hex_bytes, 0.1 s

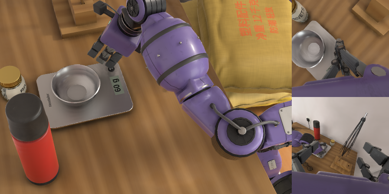R 38 555 1002, -78 34 -53, -58 -7 81, 128. L -70 929 784, -42 90 14, 31 0 95, 0. Camera 1885, 4 81 58, 100 -5 0

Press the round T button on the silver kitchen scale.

8008008008008008000018407F27517F981180CAFF
